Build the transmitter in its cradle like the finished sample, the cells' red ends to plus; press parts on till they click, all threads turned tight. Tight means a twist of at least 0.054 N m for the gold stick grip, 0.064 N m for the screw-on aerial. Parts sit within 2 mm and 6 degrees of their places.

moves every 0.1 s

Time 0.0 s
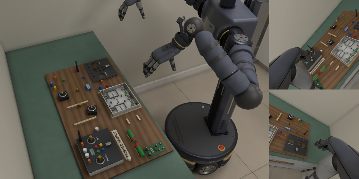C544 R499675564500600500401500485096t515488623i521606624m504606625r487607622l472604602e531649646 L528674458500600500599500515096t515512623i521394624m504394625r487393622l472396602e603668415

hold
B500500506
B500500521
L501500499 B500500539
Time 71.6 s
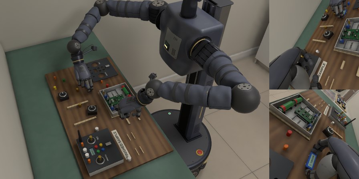C544 R439749511500600500545500410046t515516624i523577626m506577625r490540566l479539560e455680601 L496721435500600500599500483015t517475606i517432608m506456574r490460566l479461560e589652396

Rt500504500i500495500m500495500
Rt499500500i500494500m500495500
Rt500505499i500497499m500498499
Rt501516497i499493498m500494498r500500497l500500498
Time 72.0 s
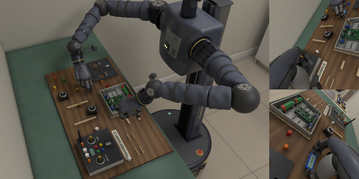C544 R439749511500600500544500410041t515516625i524572626m506573625r490540566l479539560e455680602 L496721435500600500599500483015t517475606i517432608m506456574r490460566l479461560e589652396

Rt503528493i499490497m499490496l501500497
Rt503530492i499487497m499488496r500500497
Rt503529492i499486497m499486496r500500497l501501497
Ri499485497r500500497
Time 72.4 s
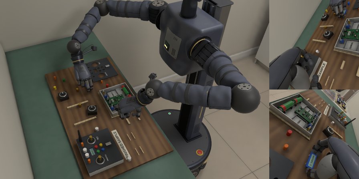C544 R439749511500600500544500410038t515520624i524573625m506573625r490540563l479539557e455680602 L496721435500600500599500483015t517475606i517432608m506456574r490460566l479461560e589652396

Rr500500497l500500498
Rr500500497l500500498
hold
R501498500r500501497l500501498
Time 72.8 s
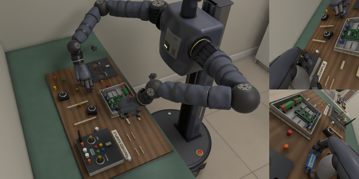C544 R439749511500600500544500410038t515519624i524572625m506573625r490540559l479540554e455680602 L496721435500600500599500483015t517475606i517432608m506456574r490460566l479461560e589652396

R501487499e499492499
R503474498e499484501
R511466492r499501498l500501498
R522465485
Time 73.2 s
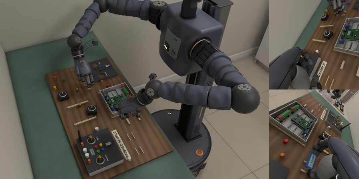C544 R442738509500600500544500410038t515519624i524572625m506573625r490541557l478541552e455675602 L496721435500600500599500483015t517475606i517432608m506456574r490460566l479461560e590653396

R534475475
R544489468r500502499
R548497465e494489475
R548500464e493488469 Le500497500
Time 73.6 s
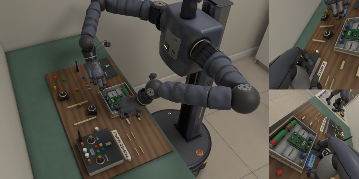C544 R461733495500600500544500410038t515519624i524572625m506573625r490543556l478541551e453669595 L496722435500600500599500483015t517475606i517432608m506456574r490460566l479461560e590653396

R546505467e494493467
R540511472e496495467
R525519483
R510521493
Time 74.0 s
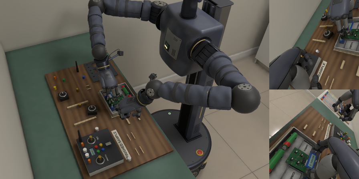C544 R475739485500600500545500410038t515519624i524572625m506573625r490543556l478541551e451667581 L496721435500600500599500483015t517475606i517432608m506456574r490460566l479461560e589652396

R503514498
hold
hold
hold
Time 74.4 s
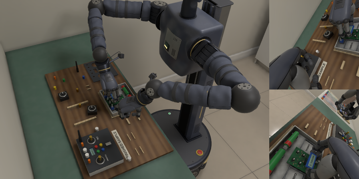C544 R476741485500600500544500410038t515519624i524572625m506573625r490543556l478541551e451669580 L496721435500600500599500483015t517475606i517432608m506456574r490460566l479461560e589652396

R499506500
R499512500
R499513500
R500509500
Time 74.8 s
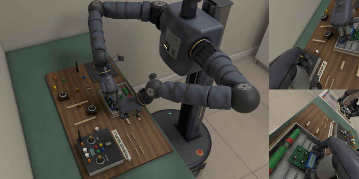C544 R475746485500600500544500410038t515519624i524572625m506573625r490543556l478541551e451672580 L496721435500600500599500483015t517475606i517432608m506456574r490460566l479461560e589652396

R500505500
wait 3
R500500500t501515497i499492498m500493498
Rt499500500i500499500m500499500
Rt500498500i500502500m500501500
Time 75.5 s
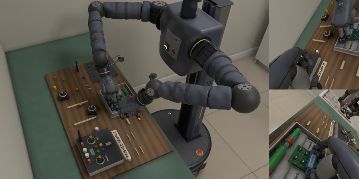C544 R476746485500600500544500410040t515518624i524573625m506573625r490543556l478541551e451672580 L496721435500600500599500483015t517475606i517432608m506456574r490460566l479461560e589652396

Rt500498500i500503500m500503500
Rt500497500i500504500m500504500
R500497500t500496500i500505500m500506500r500499502l500499501
R499486501t500497500m500504500r500496503l501497503
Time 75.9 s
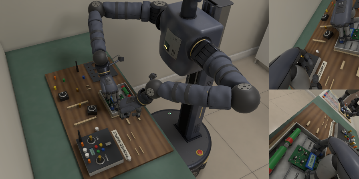C544 R476745485500600500545500410049t515514624i524578625m506578625r490542557l478541551e451672580 L496721435500600500599500483015t517475606i517432608m506456574r490460566l479461560e589652396

R494474501t500498500i500504500m500504500r500499505l501498505e501485504
R478474503t500497500i500505500m500504500r500499504
R459480505500499500500r500500507
R446488508r500499505l500501503
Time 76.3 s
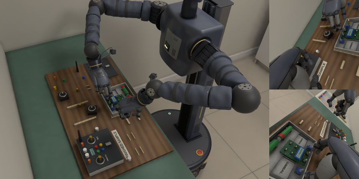C544 R463735486500600500545500411057t515511624i524583625m506583625r490540563l479539556e451669583 L496721435500600500599500483015t517475606i517432608m506456574r490460566l479461560e590652396

R439492509r500500504e500507504
R437494509l500500502
R438494508
R439495508l500500501
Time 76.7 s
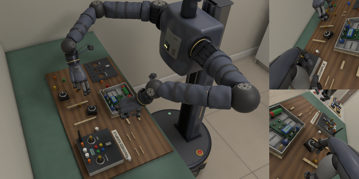C544 R436732490501600500545499411058t515511624i524583625m506583625r490540566l478539558e451674583 L496721435500600500599500483015t517475606i517432608m506456574r490460566l479461560e589652396

R438494508500499501500l500500501e499504478
R441495508e499502470
R448496507e500503465
R468505505501500500500
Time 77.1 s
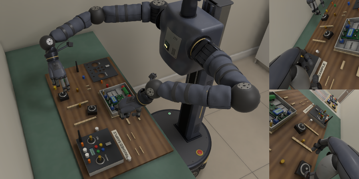C544 R414730493501600499546499411058t515511624i524583625m506583625r490540566l478539559e451676571 L496721435500600500599500483015t517475606i517432608m506456574r490460566l479461560e589651396

R486514502
R495512501
hold
hold
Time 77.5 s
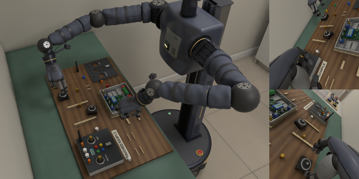C544 R410735493501600500546500411058t515511624i524583625m506583625r490540566l478539559e452678567 L496721435500600500599500483015t517475606i517432608m506456574r490460566l479461560e589651396

hold
R500508499
R500518499
R500523500
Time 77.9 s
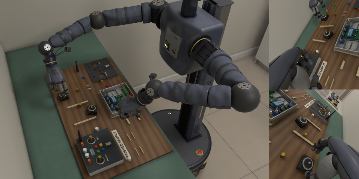C544 R410738493501600500546500411058t515511624i524583625m506583625r490540566l478539559e452680566 L496721435500600500599500483015t517475606i517432608m506456574r490460566l479461560e589651396

R500522500
R500519500
R501516500t500504500i499496500m500496500
Rt500505500i499495500m500495500
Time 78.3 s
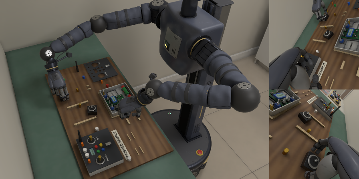C544 R410747493501600500546500411054t515512624i524582625m506581625r490540566l478539559e453685564 L496721435500600500599500483015t517475606i517432608m506456574r490460566l479461560e589651396

R500502500t500505500i500495500
Rt500504500i500495500m500495500
R500500500t500504500i500495500m500495500
Rt500504500i500495500m500495500
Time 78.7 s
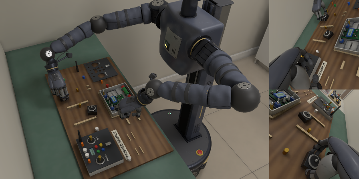C544 R410747493501600500546500411044t515516624i524576625m506575625r490540566l478539559e453685564 L496721435500600500599500483015t517475606i517432608m506456574r490460566l479461560e589651396

Rt500499500i500495500m500498500
Rt500504500i500498500
Rt501513498i499495499m500495498r500500498l501500498
Rt502522495i499492498m500491497r500500497
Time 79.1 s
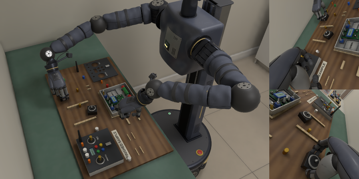C544 R410747493501600500546500411043t515517625i524574626m506574625r490540566l478539559e453685564 L496721435500600500599500483015t517475606i517432608m506456574r490460566l479461560e589651396

Rt502523495i499491498m500491497l501500497
Rt501522495i499489498m500489497r500500497
Ri499488498r500500497l501500498
Rl500500498
Rr500500497l500500498
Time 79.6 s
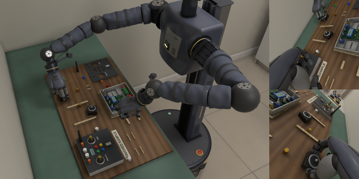C544 R410747493501600500546500411041t515518624i524574625m506574625r490540561l479540555e453685564 L496721435500600500599500483015t517475606i517432608m506456574r490460566l479461560e589651396

hold
R500498500t502522495r500501497l500501498
R501488500
R503477500500499500500e497485508
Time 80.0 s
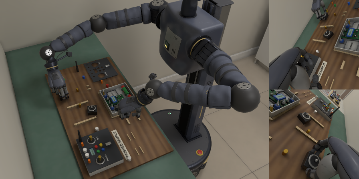C544 R410744493501600500546500411041t515518624i524574625m506574625r490541558l479541553e452684565 L496721435500600500599500483015t517475606i517432608m506456574r490460566l479461560e589651396

R510468502500493500500r499501498l500501498e496480509
R521465503500485500500
R535473504500475500500
R547486504500466500500r500502499
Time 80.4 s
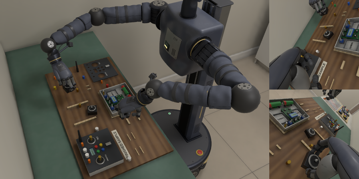C544 R422732494500600500570500428041t515518624i524574625m506574625r490542556l478541551e451677569 L496721435500600500599500483015t517475606i517432608m506456574r490460566l479461560e589652396

R553495505500462500500e499496501
R556498506500460499500e500497499
R557500506500459499500e500497495
R558501506500459499500e500499491
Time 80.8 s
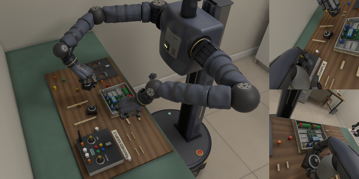C544 R443731497500600500596500473041t515518624i524574625m506574625r490543556l478541551e451675570 L496721435500600500599500483015t517475606i517432608m506456574r490460566l479461560e589651396

R558501506501459500500e501499489
R555501505501460500500e502500486
R548508504500465499500e502502483
R539517503500473499500
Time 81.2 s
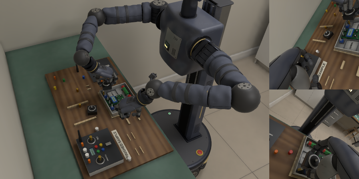C544 R468733499500600500594500535041t515518624i524574625m506574625r490543556l478541551e452675565 L496721435500600500599500483015t517475606i517432608m506456574r490460566l479461560e589651396

R523522503501484499500
R509521501500493499500
R503514500
R501505500500500500500
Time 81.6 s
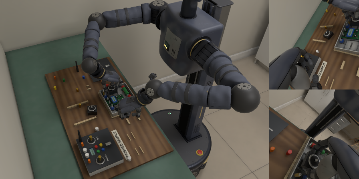C544 R473741500500600500589500545041t515518624i524574625m506574625r490543556l478541551e452680562 L496721435500600500599500483015t517475606i517432608m506456574r490460566l479461560e589652396

hold
hold
hold
R500504501499500495500
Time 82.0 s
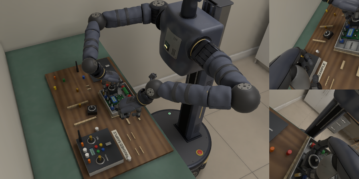C544 R473741500501600500589499545041t515518624i524574625m506574625r490543556l478541551e452680561 L496721435500600500599500483015t517475606i517432608m506456574r490460566l479461560e589652396

R501508501497500491500
R501509501498501493500
R500508501499501497500
R499506501499500499500
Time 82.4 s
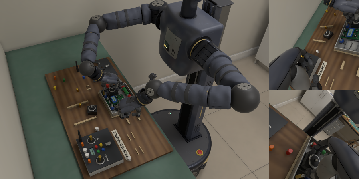C544 R473745500510599497589492544041t515518624i524574625m506574625r490543556l478541551e453684563 L496721435500600500599500483015t517475606i517432608m506456574r490460566l479461560e589652396

R498502501
R497500501
R496500501501500501500
R499501500502500504500
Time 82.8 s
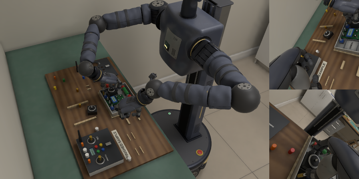C544 R472745500509600498589493544041t515519624i524574625m506574625r490543556l478541551e453684563 L496721435500600500599500483015t517475606i517432608m506456574r490460566l479461560e589652396

R502503499502500507500
R502504499502500507500
R502505500502500505500e500494496
R502504500501500503500e500496497
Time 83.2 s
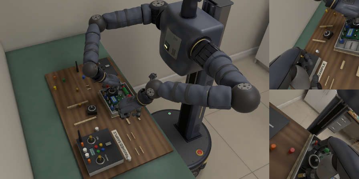C544 R473747500500600501590500544041t515518624i524574625m506574625r490543556l478541551e453683561 L496721435500600500599500483015t517475606i517432608m506456574r490460566l479461560e589652396

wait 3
R500500500t502511498i499494499m500494499
R500499500t501500500i500500501m500499500
Rt500499500i500502500m500502500
Rt500498500i500503500m500503500
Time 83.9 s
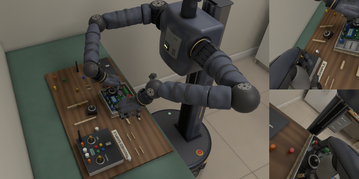C544 R473747500500600501590500544044t515516624i524576626m506576625r490543556l478541551e453682561 L496721435500600500599500483015t517475606i517432608m506456574r490460566l479461560e589652396

Rt500497500i500504500m500504500
R500498500t500497500i500503500
R500488500i500503500m500502500r500499502l500499501
R499478499500502500500t500497500i500503500m500503500r500496504l501497503
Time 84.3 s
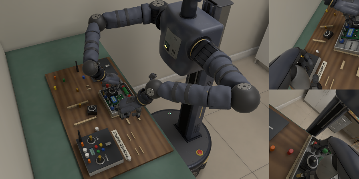C544 R473744500500600501590500544050t515514624i524579626m506579625r490543556l478541551e453681561 L496721435500600500599500483015t517475606i517432608m506456574r490460566l479461560e589652396

R495478494500511500500t500496500i500504500m500504500r500499505l501498505
R490483488500522500500t500497500m500504500r500499503e499493506
R485488481500533500500r500501505e498494508 Le500500500
R481493476500541500500l500501503e498496509
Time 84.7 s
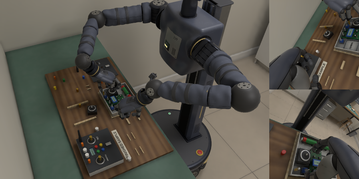C544 R468736494500600501600500507058t515510624i524583626m507583625r490541562l479539556e452678564 L496722435500600500599500483015t517475606i517432608m506456574r490460566l479461560e589651396

R479494474500545500500l500500504e498499512
R479492473499546500500r500500502l500500503e498496513
R479492474499547500500e498493514
R479493474499547500500r500499501e499492514
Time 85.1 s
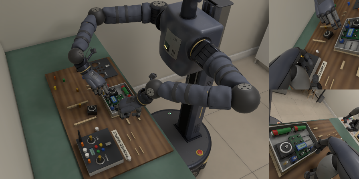C544 R459733482501600501581500441058t515510624i524583626m507583625r490541565l478539559e451676569 L496721435500600500599500483015t517475606i517432608m506456574r490460566l479461560e590652396

R479494474499546500500r500499501e499490511
R479493473499545501500e500482506
R482494476499541501500e500479499
R486497480499534501500e501478496 Le501500500
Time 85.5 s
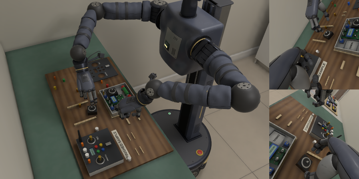C544 R450730471501600500529500404058t515510624i524583626m507583625r490540566l478539559e451669571 L496721435500600500599500483015t517475606i517432608m506456574r490460566l479461560e589651396

R492506487499522501500
R496513494500510500500
R498510498500503500500
hold
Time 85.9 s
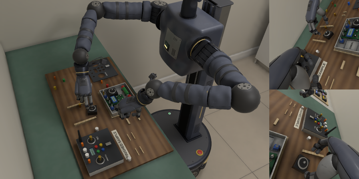C544 R448734468501600500515500401058t515510624i524583626m507583625r490540566l478539559e451667568 L496721435500600500599500483015t517475606i517432608m506456574r490460566l479461560e589652396

hold
hold
R501508501
R501518501
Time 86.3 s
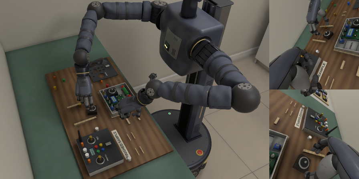C544 R449737469501600500515500401058t515510624i524583626m507583625r490540566l478539559e451668568 L496721435500600500599500483015t517475606i517432608m506456574r490460566l479461560e589652396

R501523501
R500522500
R500519500
R500515500t500505500i500496500m500496500e500505497
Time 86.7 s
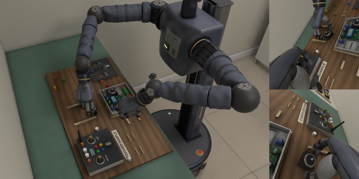C544 R449746469501600500515500401058t515510624i524583626m507583625r490540566l478539559e451673568 L496721435500600500599500483015t517475606i517432608m506456574r490460566l479461560e589652396

R500509500m500495500
Rt500505500i500496499m500495500
Rt500504500i500494500m500495500
Rt500504500i500495500m500495500
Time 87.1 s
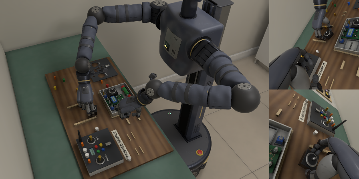C544 R449747469501600500515500401046t515516624i524577625m506577625r490540566l478539559e451674567 L496721435500600500599500483015t517475606i517432608m506456574r490460566l479461560e589652396

Rt500504500i500495500m500495500
Rt500499500i500499500m500495500
Rt500505499i500497499m500498499
Rt501514498i499494499m500495498r500500498l501500498
Rt501522496i499490498m499493497r500500497
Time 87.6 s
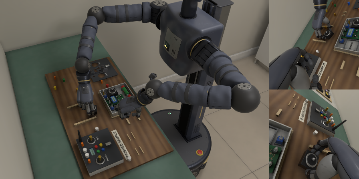C544 R449747469501600500515500401042t515517624i524574625m507574625r490540566l479539559e451674567 L496721435500600500599500483015t517475606i517432608m506456574r490460566l479461560e589652396

Rt501522495i499490498m499491497l501500497
Rt501522496i499488498m500490498r500500497
Rr500500497l500500498
Rl500500498
